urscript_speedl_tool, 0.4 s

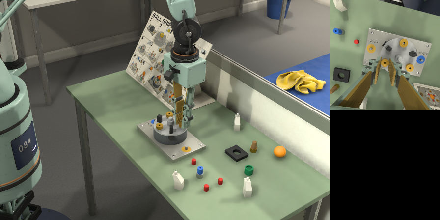R 69 835 1213, 0 100 1, -63 0 78, 23. Base. Camera 1693, 1 55 84, 100 -1 0

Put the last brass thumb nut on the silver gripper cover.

speedl(in_tool([0.001, -0.001, 0.000, 0.00, 0.01, 0.62]), a=5)
rq_move(200)
set_base([0.000, 0.000, 0.003])
